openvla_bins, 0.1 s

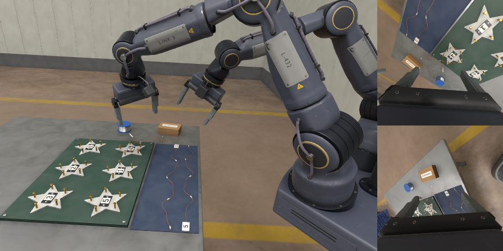R 14 -50 840, -45 71 54, 78 61 -16, 107. L -159 -33 767, -5 71 70, -85 34 -40, 106. Camera 1277, 5 -91 -41

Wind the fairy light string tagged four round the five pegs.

128 128 128 128 128 128 255 128 128 128 128 128 128 255
